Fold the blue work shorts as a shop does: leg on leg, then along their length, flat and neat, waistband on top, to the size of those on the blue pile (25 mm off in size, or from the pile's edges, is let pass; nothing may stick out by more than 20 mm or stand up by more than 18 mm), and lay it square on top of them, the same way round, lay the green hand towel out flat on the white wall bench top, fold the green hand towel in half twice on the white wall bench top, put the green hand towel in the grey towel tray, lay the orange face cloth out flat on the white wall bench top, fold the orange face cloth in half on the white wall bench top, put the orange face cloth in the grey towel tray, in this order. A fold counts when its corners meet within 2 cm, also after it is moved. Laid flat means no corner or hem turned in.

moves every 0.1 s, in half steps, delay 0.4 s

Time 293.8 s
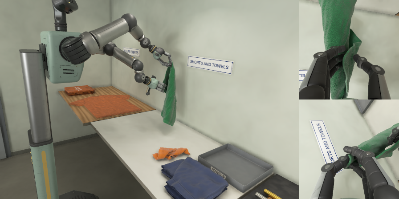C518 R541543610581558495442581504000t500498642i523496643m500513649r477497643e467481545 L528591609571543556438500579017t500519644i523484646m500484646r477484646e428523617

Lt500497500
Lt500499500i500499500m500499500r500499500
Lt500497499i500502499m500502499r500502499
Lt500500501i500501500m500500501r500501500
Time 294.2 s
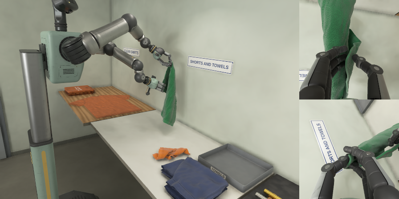C518 R541543610581558495442581504000t500498642i523496643m500513649r477497643e467481545 L528591610571543556438500579010t500516644i523488646m500488646r477488646e428523617

Lt500501500i500499500m500499500r500499500
Lt500496499i500501500m500502500r500502500
Lt500491497i500504499m500505498r500505499
Lt500489496i500506498m500506498r500506498
hold
Lt500491496i500504499m500506498r500504499
Lt500487493i500505498m500510496r500505498
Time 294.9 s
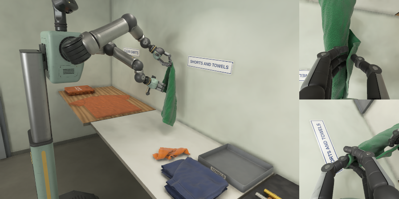C518 R541543610581558495442581504000t500498642i523496643m500513649r477497643e467481545 L528591610571543556438500579005t500512644i523489646m500490646r477490646e428523617

Lt500486493i500505498r500505498
Lt500486493m500511496
hold
hold
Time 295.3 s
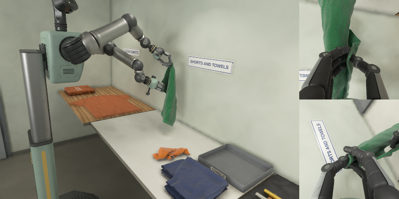C518 R541543610581558495442581504000t500498642i523496643m500513649r477497643e467481545 L528591610571543556438500579001t500508643i523496644m500490646r477497644e428523617

Li500501500r500502500
hold
Li500501500m500513496
Lt500488494r500502499
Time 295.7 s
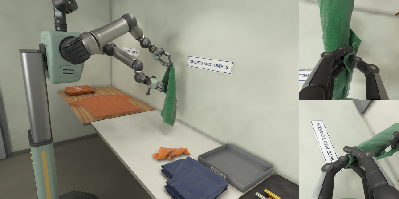C518 R541543610581558495442581504000t500498642i523496643m500513649r477497643e467481545 L528591610571543556438500579000t500506642i523499643m500489647r477499643e428523617

Li500501500
Lt500488494m500514495
Li500502500
hold
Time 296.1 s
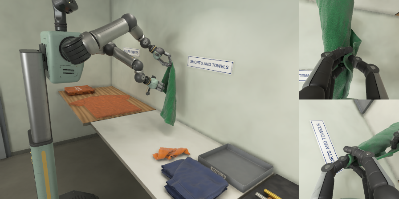C518 R541543610581558495442581504000t500498642i523496643m500513649r477497643e467481545 L528591610571543556438500579000t500506642i523500643m500489647r477500643e428523617

Lt500488494
Lm500515494r500502499
hold
hold
